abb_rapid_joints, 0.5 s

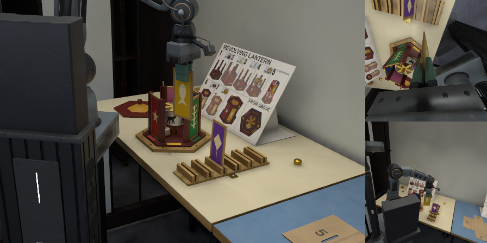R joints 93 -3 118 0 64 25, 44 -343 1086, 0 -1 -100, -89 46 0, 3. Torso joints 506. Base. Camera -1200 -533 1449, 92 14 -37, 16 -99 2
MoveAbsJ [92.6,-2.7,118.0,0.0,64.1,24.7], vmax, fine, tool0;
g_MoveTo 2.9;
Set_torso [506.5];
Set_base [0.0,0.0,0.0];

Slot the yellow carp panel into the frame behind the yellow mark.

MoveAbsJ [74.7,-9.9,115.5,0.2,74.2,12.4], vmax, fine, tool0;
g_MoveTo 0.0;
Set_base [-0.1,0.0,0.0];
